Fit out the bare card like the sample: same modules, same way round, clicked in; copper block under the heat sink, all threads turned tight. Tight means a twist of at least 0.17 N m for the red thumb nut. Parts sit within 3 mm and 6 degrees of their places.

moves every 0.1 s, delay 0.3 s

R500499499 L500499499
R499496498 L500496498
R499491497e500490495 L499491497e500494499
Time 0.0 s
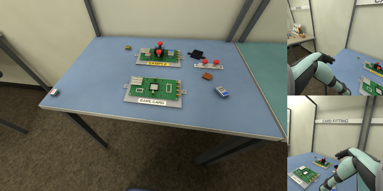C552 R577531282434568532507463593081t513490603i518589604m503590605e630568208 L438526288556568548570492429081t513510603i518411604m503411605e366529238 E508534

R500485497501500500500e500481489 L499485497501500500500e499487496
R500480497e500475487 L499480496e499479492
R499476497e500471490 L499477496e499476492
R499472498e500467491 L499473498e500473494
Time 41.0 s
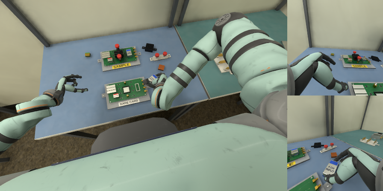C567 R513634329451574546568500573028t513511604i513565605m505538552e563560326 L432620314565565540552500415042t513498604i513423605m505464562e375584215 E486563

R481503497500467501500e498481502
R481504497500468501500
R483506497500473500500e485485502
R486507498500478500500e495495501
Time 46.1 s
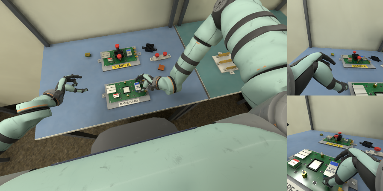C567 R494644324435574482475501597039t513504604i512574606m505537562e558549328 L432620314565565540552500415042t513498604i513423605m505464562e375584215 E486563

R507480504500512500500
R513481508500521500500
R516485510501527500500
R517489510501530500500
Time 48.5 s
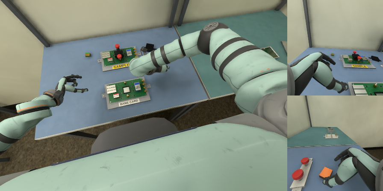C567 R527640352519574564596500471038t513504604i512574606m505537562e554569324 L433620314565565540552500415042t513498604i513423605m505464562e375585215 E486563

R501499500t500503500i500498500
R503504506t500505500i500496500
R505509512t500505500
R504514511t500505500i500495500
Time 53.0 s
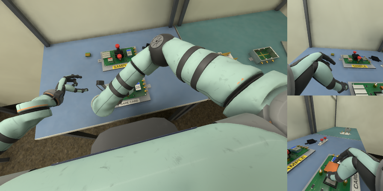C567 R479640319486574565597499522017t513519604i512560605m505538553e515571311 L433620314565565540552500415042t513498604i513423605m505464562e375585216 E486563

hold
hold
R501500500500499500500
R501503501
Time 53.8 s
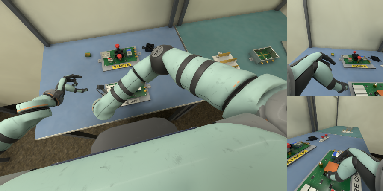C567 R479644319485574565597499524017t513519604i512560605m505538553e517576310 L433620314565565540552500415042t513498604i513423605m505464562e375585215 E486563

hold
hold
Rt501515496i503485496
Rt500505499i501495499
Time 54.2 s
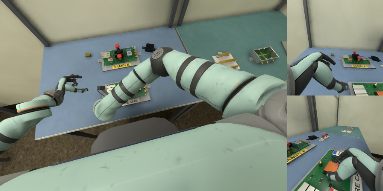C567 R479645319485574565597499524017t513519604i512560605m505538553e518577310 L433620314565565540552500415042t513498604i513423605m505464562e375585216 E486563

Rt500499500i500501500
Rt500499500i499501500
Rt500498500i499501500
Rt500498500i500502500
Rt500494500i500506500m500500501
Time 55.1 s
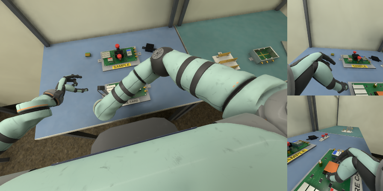C567 R479645319485574565597499524023t513516604i512564605m505538553e518577310 L433620314565565540552500415042t513498604i513423605m505464562e375585216 E486563

Rm500499504
R501497500m500499503
R501490500
R502480500
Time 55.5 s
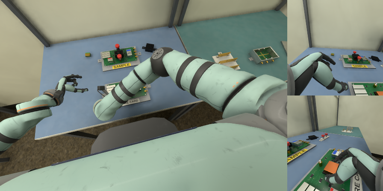C567 R479645319485574565597499524029t513511604i513567605m505537560e518577310 L433620314565565540552500415042t513498604i513423605m505464562e375585216 E486563

R507469501500498501500
R515463504501495501500e503457519
R527464509502490501500e515457523
R537467513503486501500e533467525
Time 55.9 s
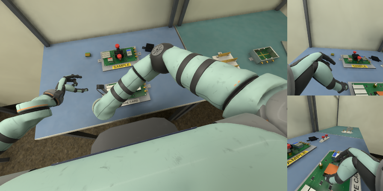C567 R479639319484574565597499525028t513511604i513567605m505536562e517569314 L433620314565565540552500415042t513498604i513423605m505464562e375585216 E486563

R544475516504484501500e550483524
R546482517504483501500e563495521
R547488516504483502500e573503515
R547491516504483503500e577500507
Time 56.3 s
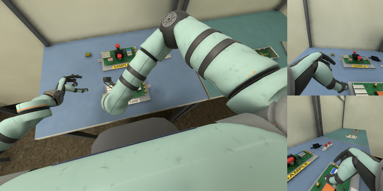C567 R491625324471572563591500542028t513511604i513567605m505536562e532554324 L433620314565564540552500415042t513498604i513423605m505464562e376585216 E486563

R543494515504484502500
R538497513504486502500
R530499509502489502500
R520498506501492501500
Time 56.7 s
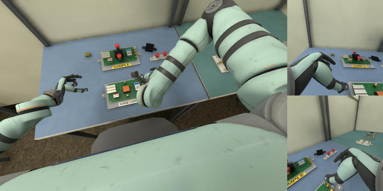C567 R508620330454568558579501561028t513511604i513567605m505536562e556554328 L433620314565565540552500415042t513498604i513423605m505464562e375584215 E486563

R510498503501496501500
R503499501
R501499500500500500500
hold
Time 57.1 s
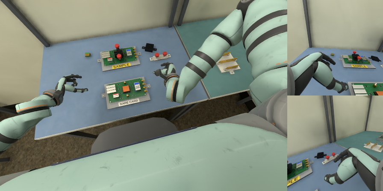C567 R520619334443565551567500574028t513511604i513567605m505536562e572545327 L432620314565565540552500415042t513498604i513423605m505464562e375584215 E486563

hold
B500500501
B499498508
B496494520
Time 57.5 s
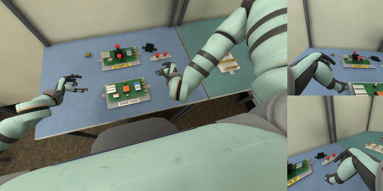C567 R521619334442564550566500575028t513511604i513567605m505536562e573544327 L432620314565565540552500415042t513498604i513423605m505464562e375584215 E486563

B494490534
B492487547
R503499498 B490484558
B488482566
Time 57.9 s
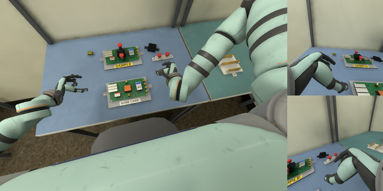C567 R521619334442564550566500575028t513511604i513567605m505536562e574544325 L433620314565564540552499415042t513498604i513423605m505464562e375584217 E486563

B488481571
B488480572
B488480570
B489482565
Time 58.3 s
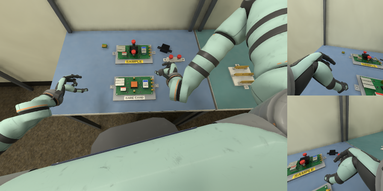C567 R521619334442564550566500575028t513511604i513567605m505536562e573545327 L432620314565565540552500415042t513498604i513423605m505464562e375584216 E486563

B490484558
B492487547
B494490535
B496494521
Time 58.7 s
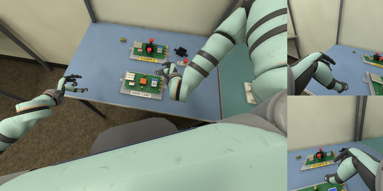C567 R521619335442564550566500575028t513511604i513567605m505536562e572545327 L432620314565565540552500415042t513498604i513423605m505464562e374584216 E486563

hold
hold
R506496504t500499500i500501500e511497497 B500500500
R514494509t500493500i500507500e524494493
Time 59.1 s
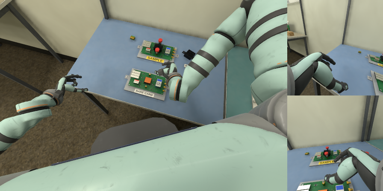C567 R521620335442564550566500575028t513511604i513567605m505536562e572545327 L432620314565565540552500415042t513498604i513423605m505464562e374584216 E486563

R525495515t500488500i500512500e535490488
R533497521t500488500i500512500e541488483
R538500526e545489478
R540502528e544493474
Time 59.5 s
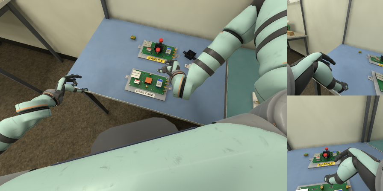C567 R525618337442564550566500575033t513508604i513571605m505536562e578543325 L433620314565565540552500415042t513498604i513423605m505464562e375584215 E486563

R540502529e539495473
R541504529501501500500e531497476
R541506528e525498479
R540507528e518501483
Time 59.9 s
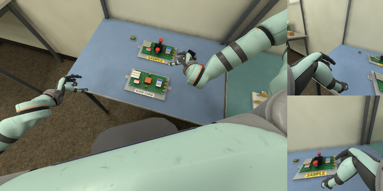C567 R544619351442564550566500575048t513498604i513581605m505536562e601538313 L432619314565565540552500415042t513498604i513423605m505464562e375584215 E486563

R539510528500500501500e510501490
R539513527
R538517527
R536521525
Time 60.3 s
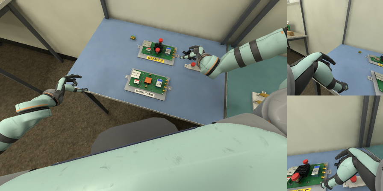C567 R559623363442564551566500575048t513498604i513581605m505536562e608538306 L432620314565565540552500415042t513498604i513423605m505464562e374584215 E486563

R528523519501501500500
R519525513
R510521507
R504514502
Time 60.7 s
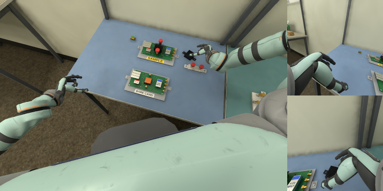C567 R577633375442563551566500575048t513498604i513581605m505536562e608544306 L432620314565565540552500415042t513498604i513423605m505464562e375585215 E486563

R501507500
hold
hold
hold
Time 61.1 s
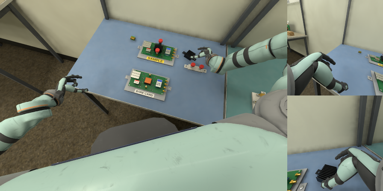C567 R580641378442563552566500575048t513498604i513581605m505536562e606551308 L432620314565565540552500415042t513498604i513423605m505464562e375585215 E486563

hold
hold
R499498499
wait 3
R494502504t500503500i500497500
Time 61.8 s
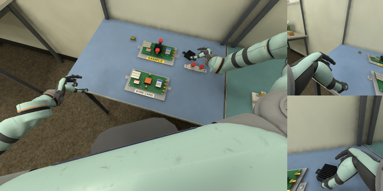C567 R580641378442563552567500575048t513498604i513581605m505536562e606551308 L432620314565565540552500415042t513498604i513423605m505464562e375585215 E486563

R489506509t500510501i500491501m500500499
R490512508t500503500i500497500m500500501
R494515505t500510501i500490501m500500499
R498511501t500498500i500502500m500500501
R500507499
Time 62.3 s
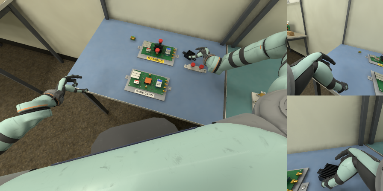C567 R577642380442563552567500575044t513501605i513578605m505536562e604553310 L432620314565565540552500415042t513498604i513423605m505464562e375585216 E486563

Ri500505499
hold
hold
hold
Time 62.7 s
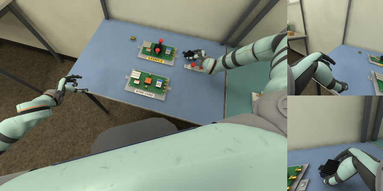C567 R576648381442563552567500575039t513504605i513575606m505536562e601558311 L432620314565565540552500415042t513498604i513423605m505464562e375585215 E486563

hold
Rt500502499i500495500
Rt500508499i500489500
Rt500510500i500488500
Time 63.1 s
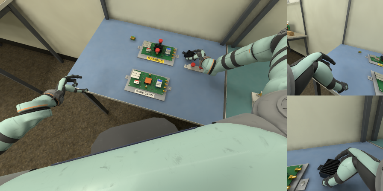C567 R576648381442563552567500575043t513502605i513577605m505536563e601558311 L432620314565565540552500415042t513498604i513423605m505464562e375585215 E486563

Rt500511500i500495500
Rt500503500i500497500m500500499
Rt501511500i501488499m500500498
Rt501519498i502478497m500500497
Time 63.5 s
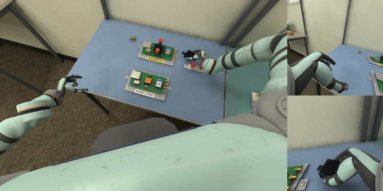C567 R576648381442563552567500575033t513507604i513569605m505536563e601558311 L432620314565565540552500415042t513498604i513423605m505464562e375585215 E486563

Rt501521497i502477496
Rt501525496i502476495m500500497
Rt501525495m500500497
hold
Rm500500497
hold
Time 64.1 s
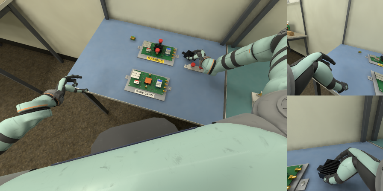C567 R576648381442563552567500575031t513509605i512567605m505536559e601558311 L432620314565565540552500415042t513498604i513423605m505464562e375585215 E486563

R500496499
R500490499i503476495m500500498
R497482497500502500500
R489473492500505500500
R480469485500509500500m500501498
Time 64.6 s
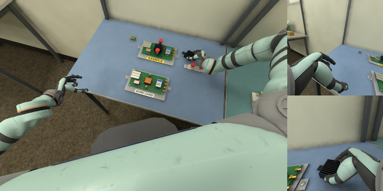C567 R576648381442563552567500575030t513509604i512567605m505536556e601558311 L432620314565565540552500415042t513498604i513423605m505464562e375585215 E486563

R470471478501513500500e498483504
R464476473501517500500e490494509
R461483471500518500500
R460487471500518500500
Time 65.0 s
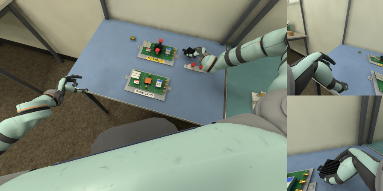C567 R570636377448563558574500567031t513509604i512567605m505537553e603548311 L432620314565565540552500415042t513498604i513423605m505464562e374585215 E486563

R460490470500518500500
R460493470500518500500
R460495471501519500500
R460496471501519500500
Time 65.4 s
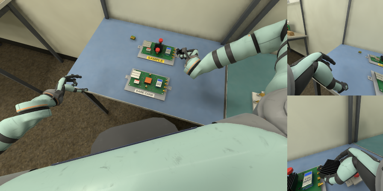C567 R554629365466563570590500544031t513509604i512567605m505537553e596553316 L432620314565565540552500415042t513498604i513423605m505464562e375584215 E486563

R459499471500519501500e450530511
R458501471500518501500e428502520
R458501472501517500500e410478522
R459501472501519499500e406471512
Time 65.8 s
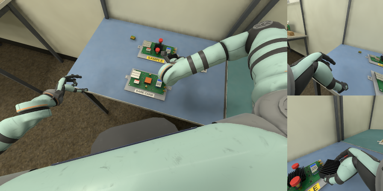C567 R539627354484563576598499521031t513509604i512567605m505537553e585565319 L432620314565565540552500415042t513498604i513423605m505464562e375584215 E486563

R461504472501520500500e414480497
R463506473500518500500
R469509477500515501500
R478511483500511501500
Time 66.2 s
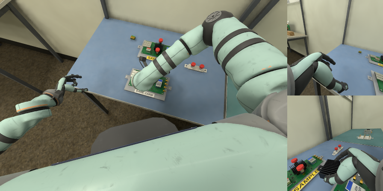C567 R522629342505563578600499494031t512509604i512567605m505537553e549560327 L433620314565565540552500415042t513498604i513423605m505464562e375584215 E486563

R488511490500506501500
R496508496500503501500
R500503498
hold
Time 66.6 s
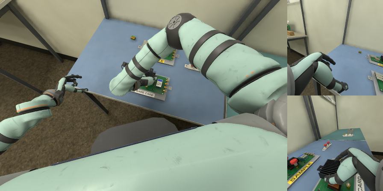C567 R509633332523562575596499471031t512509604i512567605m505537553e527560321 L433620314565565540552500415042t513498604i513423605m505464562e375585216 E486563

hold
hold
hold
hold
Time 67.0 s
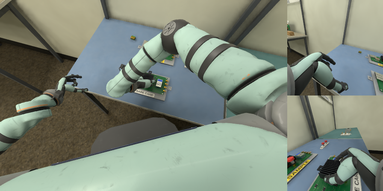C567 R508636331524562574595500469031t512509604i512567605m505537553e525562320 L433620314565565540552500415042t513498604i513423605m505464562e375585215 E486563

R502499500
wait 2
R502501500500501499500
R503503500
R502503500
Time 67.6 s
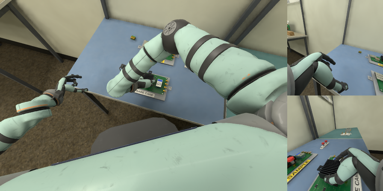C567 R508636331524562574595500469031t512509604i512567605m505537553e525563320 L433620314565565540552500415042t513498604i513423605m505464562e375584215 E486563

R501503499
R501504499
R501505499
R501504499
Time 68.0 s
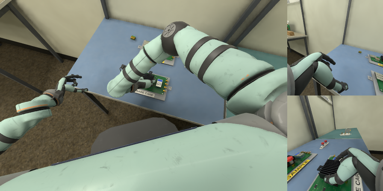C567 R508637332526562574595499468031t512509604i512567605m505537553e525564319 L433620314565565540552500415042t513498604i513423605m505464562e375584215 E486563

R501503499
R501503499
R501502499
Rt500524496
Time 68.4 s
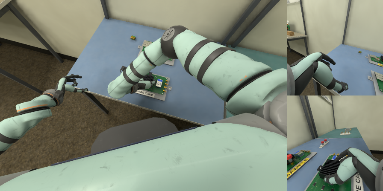C567 R508640332526562574595499468031t512509604i512567605m505537553e525566318 L433620314565565540552500415042t513498604i513423605m505464562e375584215 E486563

hold
hold
R501500500t499512499i501487499
Rt501500500i500500501
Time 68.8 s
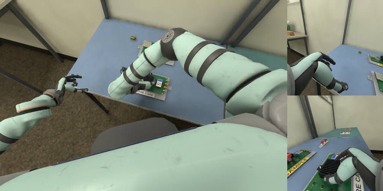C567 R508641332526562574595499468031t513509604i512568605m505537553e525567318 L433620314565565540552500415042t513498604i513423605m505464562e375585216 E486563

Rt500499500i500501500
Rt500498500i500501500
Rt499498500i500501500
Rt500498500i500502500
Rt499494500i500507500m500499504
Rt499496500
Ri500504500m500499509
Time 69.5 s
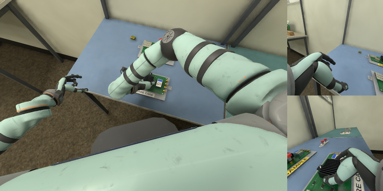C567 R508641332526562574595499468035t513506605i512570606m505537552e525568318 L433620314565565540552500415042t513498604i513423605m505464562e375585215 E486563

Rm500501507
Rm500500506
Rt500501500m499501506
R502494499m499501505
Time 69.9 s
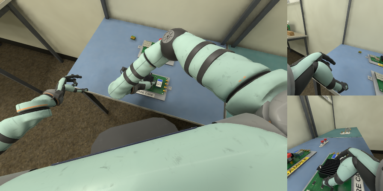C567 R508641332526562574595499468042t513502605i512576606m506536559e525568318 L433620314565565540552500415042t513498604i513423605m505464562e375585215 E486563

R502486500
R501479500m500501500
R501476499m501499497
R501480499
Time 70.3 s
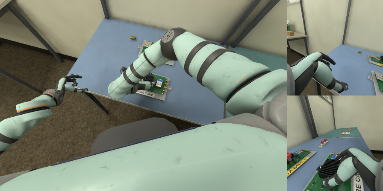C567 R508640332526562574595499468042t513502605i512576606m505537566e525565319 L433620314565565540552500415042t513498604i513423605m505464562e375584215 E486563

Rm500499497
R501497500
hold
hold
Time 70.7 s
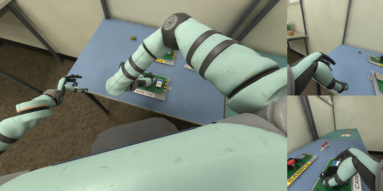C567 R508631331525562574595499468041t513503605i512576606m505537564e524558321 L433620314565565540552500415042t513498604i513423605m505464562e375585215 E486563

Rt500499500i501501500m500500501
Rt500497500i502504500m500501510
Rt500492500i505509499m499511528
Rt500489499i506511499m499537540
Rt500490499i506509499m500549533
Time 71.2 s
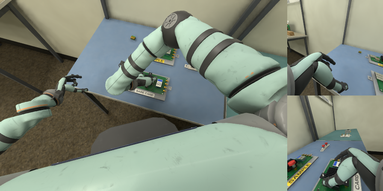C567 R508631332526562574595499468041t513503605i512576606m505536562e524558321 L433620314565565540552500415042t513498604i513423605m505464562e375584215 E486563

Rm501543516
Rm502525502
hold
hold
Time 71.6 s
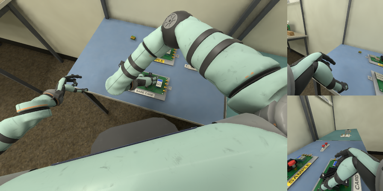C567 R508631332526562574595499468078t513491604i519589604m504574606e524558321 L433620314565565540552500415042t513498604i513423605m505464562e375584215 E486563

R506491501499501501500t500505501i500498500m500499500
R512483504496502501500t500511501i500493500m500492500e517488510
R522481509492503503500t500515501i500489500m500488500e533484515
R533483514489504505500t500513500m500488500e543480516
